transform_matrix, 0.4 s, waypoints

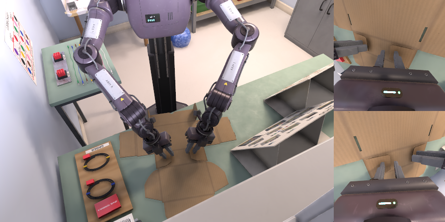R 618 -52 880, 14 40 -91, -1 92 40, 26. L 615 52 880, 15 -40 -91, -2 91 -41, 25. Base. Camera 1094 -66 1764, -63 4 -78, 13 99 -6
right matrix: -0.991 -0.014 0.135 0.618 0.042 0.915 0.400 -0.052 -0.129 0.402 -0.906 0.880; gripper: 0.026
left matrix: -0.989 -0.015 0.145 0.615 -0.073 0.914 -0.399 0.052 -0.127 -0.405 -0.905 0.880; gripper: 0.025
base: 0.000 0.000 0.000

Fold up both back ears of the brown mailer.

right matrix: -0.990 -0.010 0.137 0.619 0.040 0.933 0.358 -0.062 -0.132 0.360 -0.923 0.904
left matrix: -0.990 -0.017 0.140 0.616 -0.066 0.933 -0.353 0.065 -0.125 -0.359 -0.925 0.904; gripper: 0.026
